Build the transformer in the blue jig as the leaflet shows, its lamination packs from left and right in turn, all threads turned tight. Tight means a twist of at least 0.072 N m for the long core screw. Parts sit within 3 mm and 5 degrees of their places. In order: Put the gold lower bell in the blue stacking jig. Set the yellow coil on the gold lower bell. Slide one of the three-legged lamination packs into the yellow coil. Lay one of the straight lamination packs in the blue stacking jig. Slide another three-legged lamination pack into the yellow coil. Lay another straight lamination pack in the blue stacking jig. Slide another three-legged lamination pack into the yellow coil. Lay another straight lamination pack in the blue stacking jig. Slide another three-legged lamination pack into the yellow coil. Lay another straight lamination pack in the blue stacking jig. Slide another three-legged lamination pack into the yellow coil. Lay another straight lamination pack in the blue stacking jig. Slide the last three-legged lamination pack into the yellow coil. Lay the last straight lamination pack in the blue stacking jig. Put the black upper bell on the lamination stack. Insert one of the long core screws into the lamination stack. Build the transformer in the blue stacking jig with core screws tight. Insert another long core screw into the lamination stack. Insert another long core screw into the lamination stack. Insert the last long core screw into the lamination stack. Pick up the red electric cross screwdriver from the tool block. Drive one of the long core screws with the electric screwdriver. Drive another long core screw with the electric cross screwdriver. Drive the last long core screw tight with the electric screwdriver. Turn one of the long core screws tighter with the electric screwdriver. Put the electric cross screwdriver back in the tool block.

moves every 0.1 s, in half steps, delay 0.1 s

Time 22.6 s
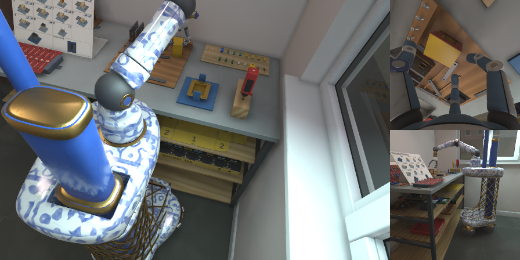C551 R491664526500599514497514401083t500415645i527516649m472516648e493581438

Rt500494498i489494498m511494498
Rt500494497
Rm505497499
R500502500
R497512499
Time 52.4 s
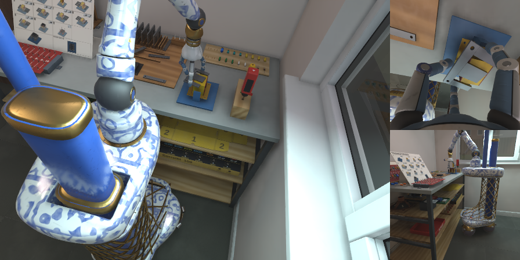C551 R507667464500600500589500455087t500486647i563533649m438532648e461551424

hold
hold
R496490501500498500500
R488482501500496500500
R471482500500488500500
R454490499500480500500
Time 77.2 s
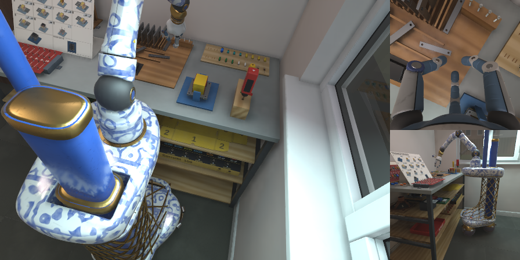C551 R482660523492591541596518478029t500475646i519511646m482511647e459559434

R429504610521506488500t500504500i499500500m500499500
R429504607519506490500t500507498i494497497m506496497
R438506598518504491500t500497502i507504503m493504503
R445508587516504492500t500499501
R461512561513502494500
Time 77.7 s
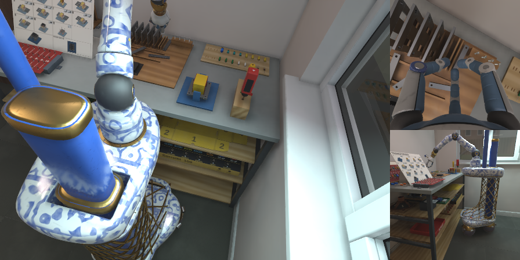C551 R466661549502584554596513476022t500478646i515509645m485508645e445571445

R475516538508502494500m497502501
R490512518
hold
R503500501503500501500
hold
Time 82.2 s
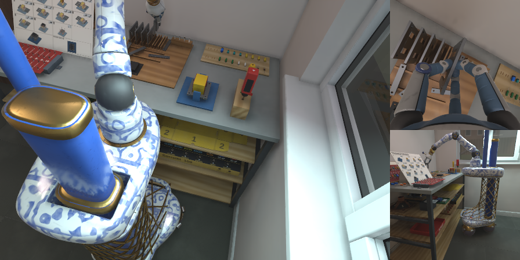C551 R465650549509582556597506476001t500487645i505503645m495503646e439567441

R543494412486506464500
R546500407485508462500
R546506407484508461500
R546508407484508461500
R546510407485508459500
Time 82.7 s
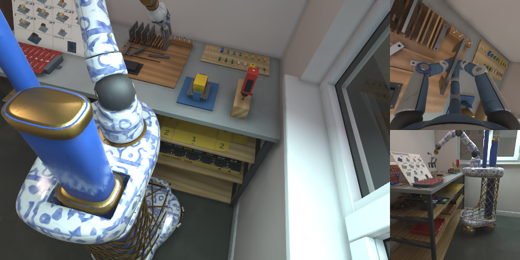C551 R478649524540580544591470472001t500487645i505503645m495503646e420562430

R546512407485508459500
R546512407485506459500
R548514406484508461500
R547514404484508461500
R546514407485508459500
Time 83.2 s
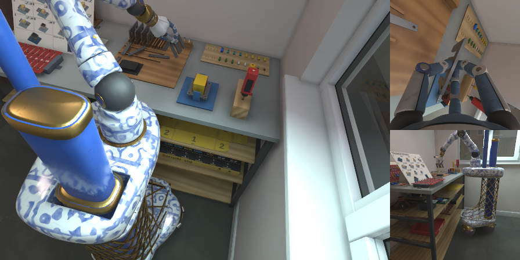C551 R489652502565569533576441473000t500487645i505503645m495503646e404570426

R546514407485508459500
R546514407485508459500
R548516406484506461500
R548514409485506462500
R546512414487508466500
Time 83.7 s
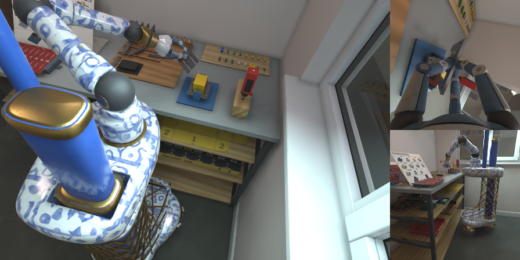C551 R503655476588544520548414480000t500487645i505503645m495503646e383599423

R536510431490506471500
R524508453491504479500
R512504475
R505500489498502497500
hold
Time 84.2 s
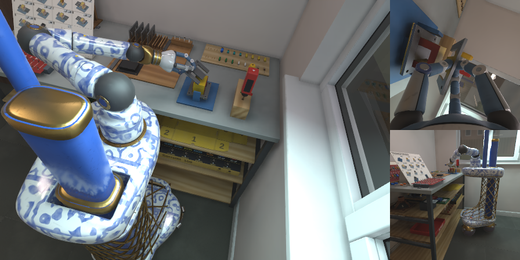C551 R510657463595528514530406484000t500487645i505503645m495503646e379615422

hold
R498514501
R500528500
R500534500502500499500
R500532500
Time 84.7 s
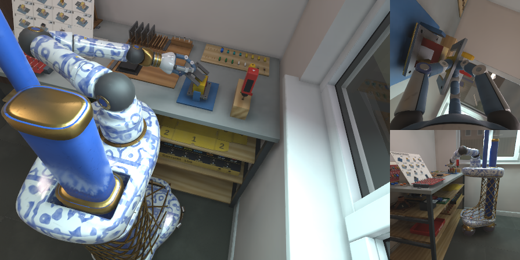C551 R510661462595528514530406484000t500487645i505503645m495503646e379620422

R500530500
R500526500
R503516501
Rt500525484
hold
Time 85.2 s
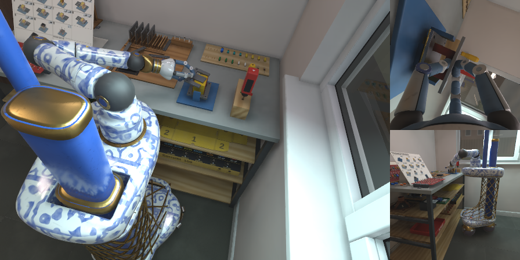C551 R509666463595527514529406484002t500485646i506503645m497504645e379625422

hold
R500502500t500491500i503502499m496500499
Rt500489499i506505500m492502500
Rt500490498i515510507m483507507
Rt500495500i515510506m483507506
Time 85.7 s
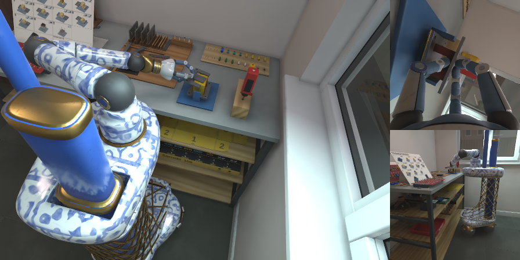C551 R510667463595527514529406484018t500476645i512507647m490508647e379625422

R502500499501498502500t500502501i516510505m482506505
Rt500504501i517510503m481506503
Rt500504501i517510503m483509503
Ri517510501m483511501
Ri518510499m484512500
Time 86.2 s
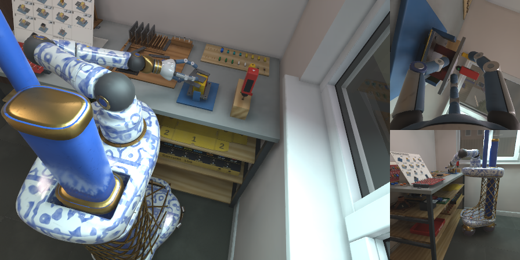C551 R510667463595528515530406484056t500479646i538522654m463520653e379624422

Ri518510498m483511499
Ri517510497m483511498
Ri516509496m484510496
R497498502i514508495m486508495
R485498510i510506496m488507495
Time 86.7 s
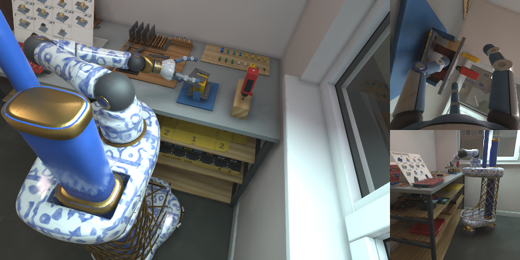C551 R510667463595528515530406484091t500479647i561535650m440535651e379624422

R472498516499502503500
R474496515500504507500
R481494510501504516500
R492492506501508531500
R498490504501512542500
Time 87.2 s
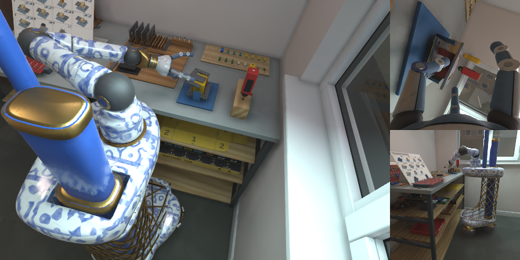C551 R504666466593535513537409483104t500479646i569540647m431540647e378617421

R502488503503516551500
R502486503504516553500
R504486502505516554500
R506488501503516555500
R507488500503516555500
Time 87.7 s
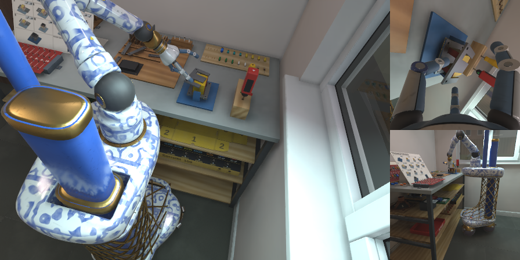C551 R504665466565576502573438472104t500479646i569540647m431540647e409568428

R511490498503516555500
R511492498503516555500
R512492497504516557500
R512494497503516555500
R511496498503514551500
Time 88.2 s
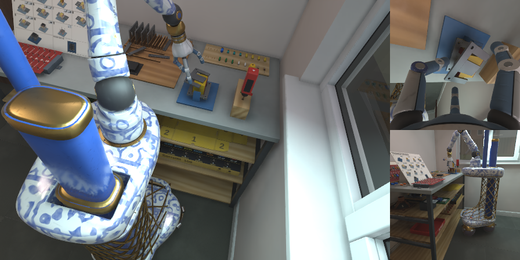C551 R505663465522598498589480458104t500479647i569540647m431540647e444551424

R507498500503512541500
R504500499503508529500
R502500499
hold
hold
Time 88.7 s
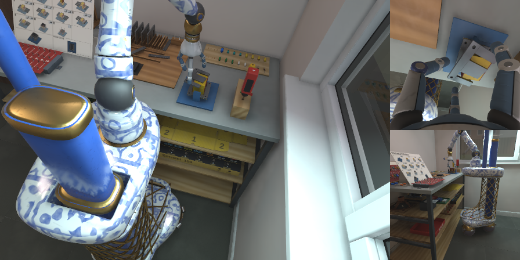C551 R506663465500600499588499453104t500479647i569540647m431540647e455551425

R503510498501500502500
R505520497
R505522497
R504518495
hold
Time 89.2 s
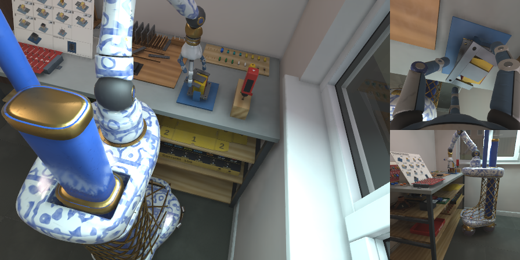C551 R506666465500600500588500453104t500479647i569540647m431540647e456552426

R502504499
hold
hold
Rt500507500i498499499m503498500
Ri491494502m510494503
Ri490494503m511494503
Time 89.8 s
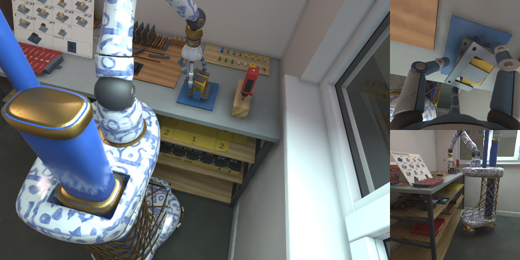C551 R507667464500600500588500453102t500481647i568540647m432539647e457553427

Ri487493503m510494502
Ri484492503m510495501
Ri483493503m511496502
Ri485495503
Ri486497502m512498502
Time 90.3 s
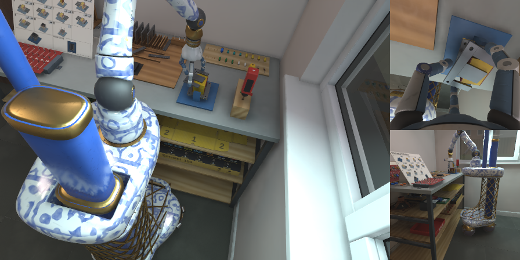C551 R507667464500600500588500453087t500486647i562532649m437533648e456553427

Ri487499502m513498502
Ri488499502
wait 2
R502488499500496500500
R501480497500490500500
R503482493500476500500
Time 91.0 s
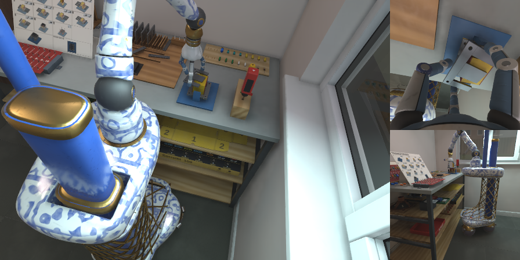C551 R507666464500600500589500455087t500486647i562532649m437533648e456552426

R504490488500462500500
R505492482500446500500
R506492479498432501500
R505494478498428501500
R506496477500426500500
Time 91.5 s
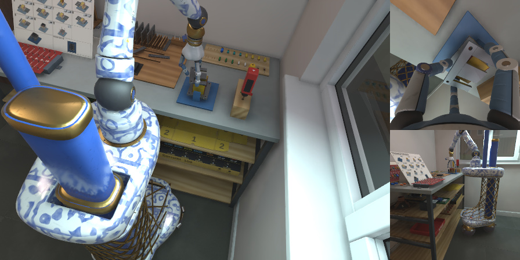C551 R508664460499600500600501505087t500486647i562532649m437533648e460549420

R506496477500426500500
R506496477499426498500
R511496481499426498500
R517496482500426500500
R523496485500424500500
